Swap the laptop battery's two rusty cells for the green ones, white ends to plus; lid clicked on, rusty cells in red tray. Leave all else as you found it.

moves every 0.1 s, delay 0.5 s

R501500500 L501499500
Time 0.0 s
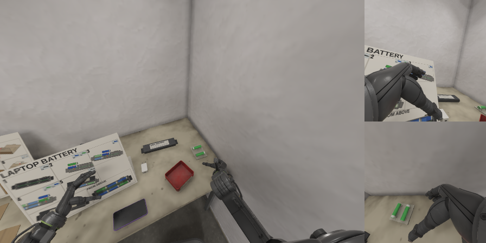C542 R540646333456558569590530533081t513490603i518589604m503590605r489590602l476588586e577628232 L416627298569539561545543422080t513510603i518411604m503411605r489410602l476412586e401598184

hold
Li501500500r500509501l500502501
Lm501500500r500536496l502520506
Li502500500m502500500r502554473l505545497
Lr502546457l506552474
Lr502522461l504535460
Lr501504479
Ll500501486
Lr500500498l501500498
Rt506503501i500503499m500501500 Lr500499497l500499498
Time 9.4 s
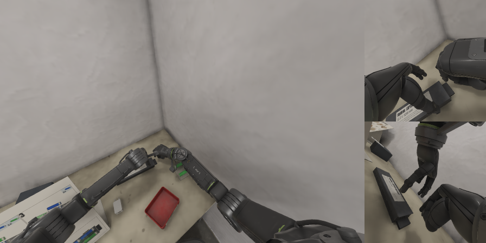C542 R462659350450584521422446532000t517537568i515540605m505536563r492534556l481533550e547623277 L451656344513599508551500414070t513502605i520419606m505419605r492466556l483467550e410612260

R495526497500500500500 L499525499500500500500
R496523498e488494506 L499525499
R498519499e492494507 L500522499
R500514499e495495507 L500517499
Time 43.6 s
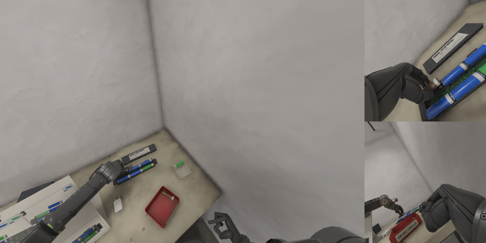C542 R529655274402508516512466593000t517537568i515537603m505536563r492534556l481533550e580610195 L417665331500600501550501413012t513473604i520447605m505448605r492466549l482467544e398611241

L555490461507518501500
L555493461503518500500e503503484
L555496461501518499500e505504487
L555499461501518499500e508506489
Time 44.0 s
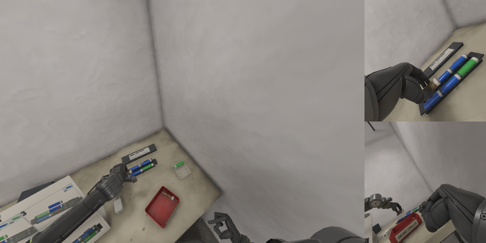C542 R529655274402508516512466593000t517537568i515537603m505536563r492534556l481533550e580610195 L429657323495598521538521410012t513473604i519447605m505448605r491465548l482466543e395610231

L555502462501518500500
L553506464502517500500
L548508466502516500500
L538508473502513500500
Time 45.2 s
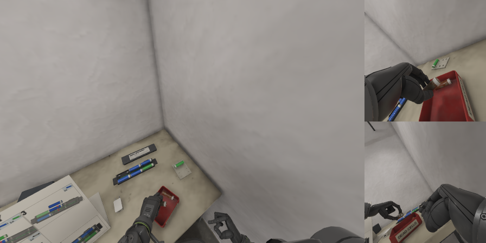C542 R529655274402508516512466593000t517537568i515537603m505536563r492534556l481533550e580610196 L477656289509593535486536408012t514473604i519447605m505448605r491465547l482465543e404616214

hold
hold
hold
L500500501
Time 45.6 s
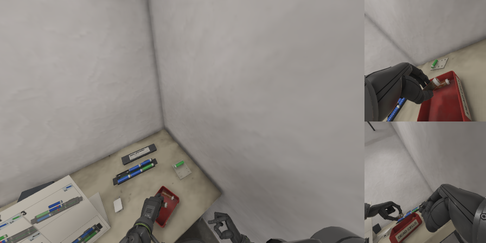C542 R529655274402508516512466593000t517537568i515537603m505536563r492534556l481533550e580610196 L477656289510593535486536408012t513473604i519448605m505448605r492464547l482465542e404617214

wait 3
L496506502
L493513504500500499500
L492523504
L495529502e502501500
L497528501
L499523500
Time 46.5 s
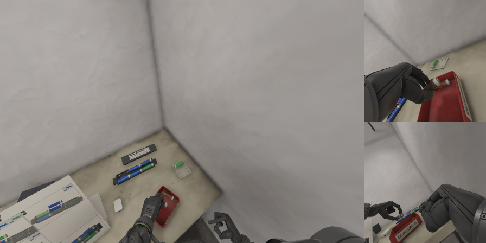C542 R529655274402508516512466593000t517537568i515537603m505536563r492534556l481533550e580610196 L477656289510593535486536408012t513473604i519448605m505448605r492464547l482465542e404617214

L500517500
L500514500
L500509500
hold
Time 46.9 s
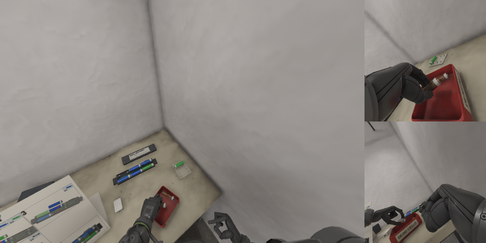C542 R529655274402508516512466593000t517537568i515537603m505536563r492534556l481533550e580610196 L475664290511593535486536408012t513473604i519448605m505448605r492464547l482465542e404616214

hold
hold
L500500500t500490497i500505498m500505498
L500501500t500497499i500502499m500502499
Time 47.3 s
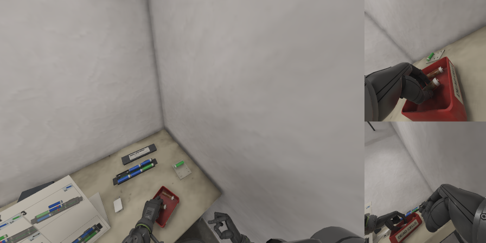C542 R529655274402508516512466593000t517537568i515537603m505536563r492534556l481533550e580610196 L475670291511593535486536408012t513473604i519448605m505448605r492464547l482465542e406618214

Lt500501500i500499500m500499500
L500498500t500501500i499498500
L500491500t500501500i500498500m500498500
L500482500t500502500i500497500m500497500
L500475500t500503500i500497500m500496500r500501502l500501502
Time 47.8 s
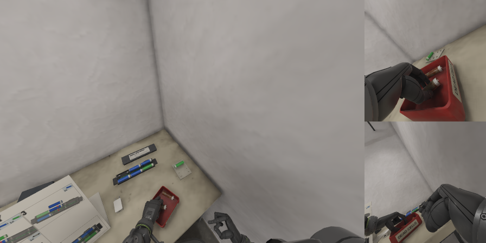C542 R529655274402508516512466593000t517537568i515537603m505536563r492534556l481533550e580610196 L475670291511593535486536408012t513473604i520448605m505448605r492464547l482465542e406618214

L500471501500501501500t500503500r500501503l500501504
L504469508498505502500i500499500r500502506l500501503
L508470517496511504500r500500504l501501505e489496533
L515475530493520507500r500500502e489495556
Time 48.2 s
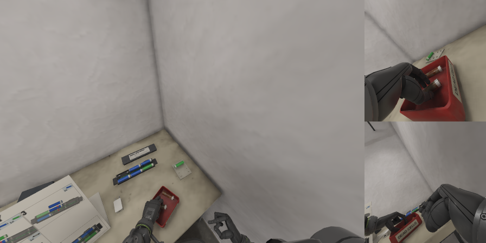C542 R529655274402508516512466593000t517537568i515537603m505536563r492534556l481533550e580610196 L475670290511593535486536408015t513475604i519446605m505447605r492464547l482465542e406618214

L521481539491528510500r500500502e491491574
L525486544491534512500
L526488543492536512500l500500501
L526491540494537511500r500500502l500500501
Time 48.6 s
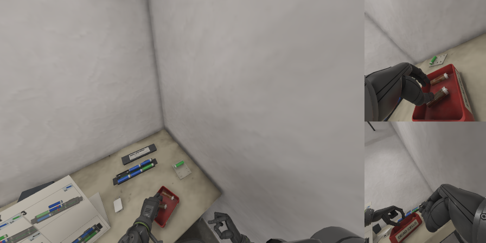C542 R529655274402508516512466593000t517537568i515537603m505536563r492534556l481533550e580610196 L476659292510594534483535408022t513478604i519443605m506443606r492466551l482466546e402616218

L525493537496538509500
L525496534498538508500
L524498532500539507500r500501501
L523500530502538506500
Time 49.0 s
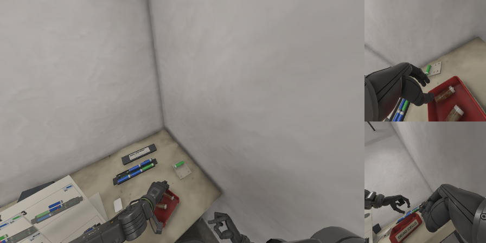C542 R529655274402508516512466593000t517537568i515537603m505536563r492534556l481533550e580610195 L483654304508597522451523416022t513478604i520443605m505443606r492466553l482467549e401613243

L521501528503538505500
L519503527505538505500
L516504526505538506500
L512506525506538506500
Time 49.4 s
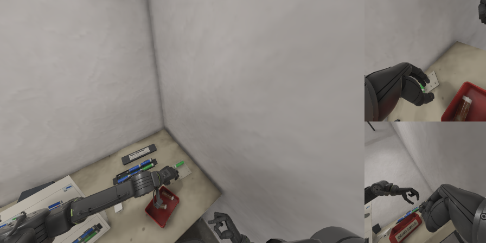C542 R529655274402508516512466593000t517537568i515537603m505536563r492534556l481533550e580610195 L491652316504599515418511445022t513478604i520443605m505443606r492466555l482467550e404603267

L509507524506537507500
L504508522507537507500
L500510521508537508500
L495511519508538508500
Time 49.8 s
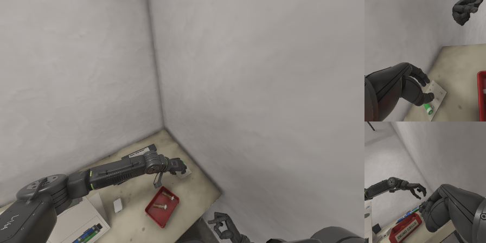C542 R529655274402508516512466593000t517537568i515537603m505536563r492534556l481533550e579610195 L498653325504598517401506487022t513478604i520443605m505443606r492467556l482467550e412592283

L493513519509537509500
L491513517509535508500
L491512516508532508500
L492509513507526507500
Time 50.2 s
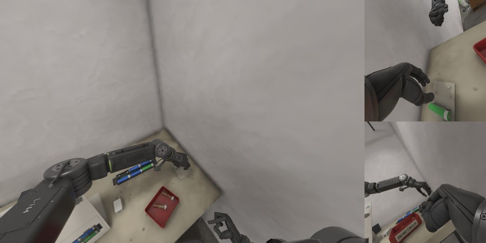C542 R529655274402508516512466593000t517537568i515537603m505536563r492534556l481533550e579610195 L501655333504598521403498525022t513478604i520443605m505443606r492467556l482467550e422590289

L495507509505519505500
L496504505503511503500
L498502501
hold
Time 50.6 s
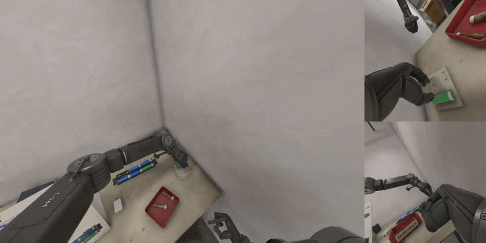C542 R529655274402508516512466593000t517537568i515537603m505536563r492534556l481533550e579610195 L498660341506595529427484567022t513478604i520443605m505443606r492467556l482467550e437590293

L500499499501500501500
hold
hold
hold
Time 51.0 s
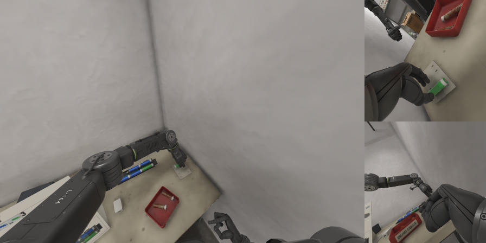C542 R529655274402508516512466593000t517537568i515537603m505536563r492534556l481533550e579610195 L497663344508594532443477579022t513478604i520443605m505443606r492467556l482467550e442590294

hold
hold
L499499498
hold
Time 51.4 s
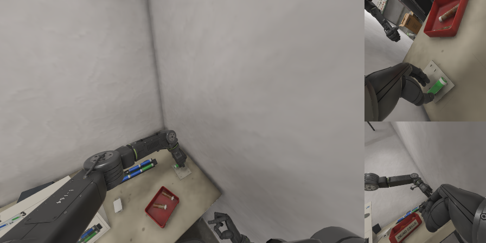C542 R529655274402508516512466593000t517537568i515537603m505536563r492534556l481533550e579610195 L497663344507594533445476580022t513478604i520443605m505443606r492467556l482467550e443589294

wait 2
L497506499500502500500t500503500i500497500m500498499
L496513499500503500500
L497518499m500498500
L498517499
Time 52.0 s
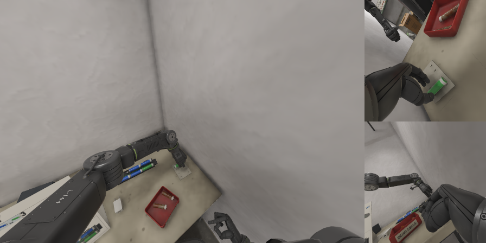C542 R529655274402508516512466593000t517537568i515537603m505536563r492534556l481533550e579610195 L497663344507594533445476580022t513478604i520443605m505443606r492467556l482467550e442589294

L499515499
L499513499
L499509499
hold
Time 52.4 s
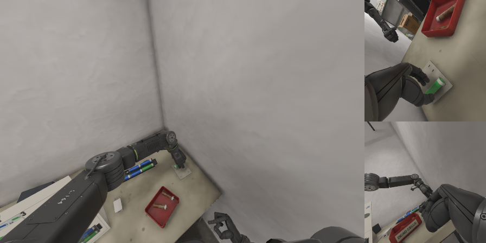C542 R529655274402508516512466593000t517537568i515537603m505536563r492534556l481533550e579610195 L496666344508594533447476581027t513481604i520441605m506441605r492467556l482467550e445591294

Li501498501
hold
Li501496502
Lt500497500i501499501m500503500
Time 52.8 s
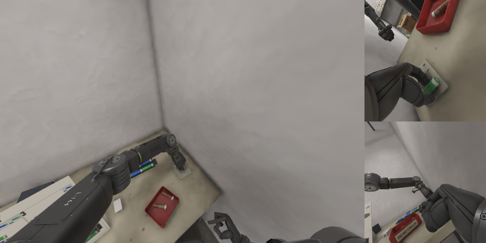C542 R529655274402508516512466593000t517537568i515537603m505536563r492534556l481533550e579610195 L496671344508594533447476581027t513481604i519442604m506440605r492467556l482467550e448593293

Lt500495500i501502501m500505500
Li501503501m500505500
Lt500496500m500505500
Lt500496500i500502501m500505500
Lt500501500i500497501m500505500
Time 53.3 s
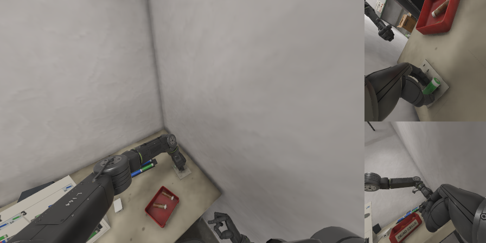C542 R529655274402508516512466593000t517537568i515537603m505536563r492534556l481533550e579610196 L496671344508594533447477581026t513481604i519443605m506440605r492467556l482467550e448593293

Lm500505500
Lm500506500
L499502500t501495499i501500500m500501499
Lt501488498i500502500m499502498r500499498l500500499
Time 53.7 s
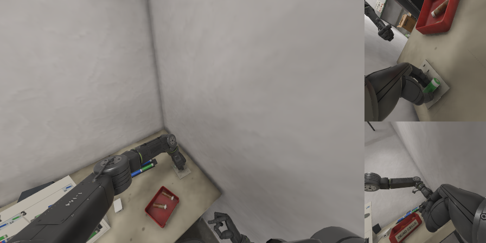C542 R529655274402508516512466593000t517537568i515537603m505536563r492534556l481533550e579610195 L496671344508594533447476581016t512477604i520449605m506446605r492467556l482467550e448593293

Lt502482495i500505499m499504497r500500497l500500498
Lm499506497l501500498
L499500499i499505499m500507497r500500498l501500498
L499494500t501485496r500500498l501499498
